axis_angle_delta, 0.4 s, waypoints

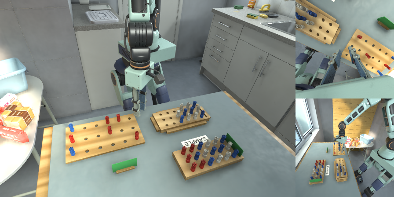R 398 -275 105, 1 0 -100, 50 -87 0, 30. Base. Camera 828 -549 563, -63 46 -63, 56 83 4

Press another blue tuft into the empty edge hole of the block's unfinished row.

position: -5.7 -13.1 0.0; rotation: -0.94 0.34 -0.07 0.3
base: 0.0 0.0 0.0
